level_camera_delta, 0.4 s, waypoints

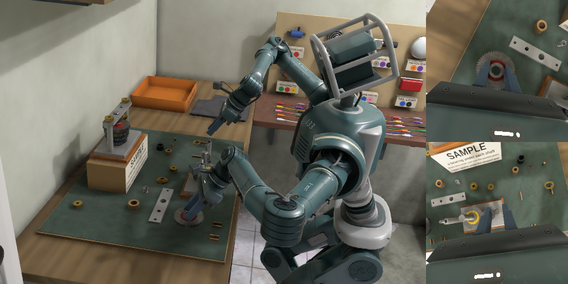R 43 641 1317, -55 83 8, 13 0 99, 24. L -12 742 982, -55 83 -5, -10 0 100, 32. Base. Camera 825, 4 46 89, 100 -8 0

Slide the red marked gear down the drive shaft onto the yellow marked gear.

R524497567499481489500 L508415558499507501470 B500500500
